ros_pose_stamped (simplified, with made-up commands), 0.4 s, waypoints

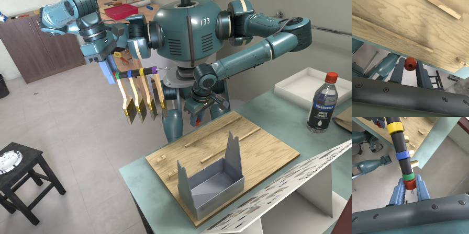R 417 -254 1115, 5 13 -99, 98 -21 2, 23. L 367 -18 871, -19 -18 -97, 66 -75 1, 26. Base. Camera 1069 -49 1433, -79 -5 -61, 4 99 -13
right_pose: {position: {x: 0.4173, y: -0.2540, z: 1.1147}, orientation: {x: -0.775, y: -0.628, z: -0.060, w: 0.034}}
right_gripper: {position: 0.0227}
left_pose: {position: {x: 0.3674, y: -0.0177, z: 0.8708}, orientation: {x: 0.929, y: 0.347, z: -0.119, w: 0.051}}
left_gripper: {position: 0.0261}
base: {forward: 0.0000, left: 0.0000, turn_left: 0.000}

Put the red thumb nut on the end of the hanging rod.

right_pose: {position: {x: 0.4172, y: -0.2538, z: 1.1156}, orientation: {x: -0.775, y: -0.628, z: -0.062, w: 0.035}}
right_gripper: {position: 0.0000}
left_pose: {position: {x: 0.3868, y: -0.0280, z: 0.9386}, orientation: {x: 0.841, y: 0.451, z: -0.276, w: 0.113}}
left_gripper: {position: 0.0000}
base: {forward: -0.0001, left: -0.0001, turn_left: 0.000}
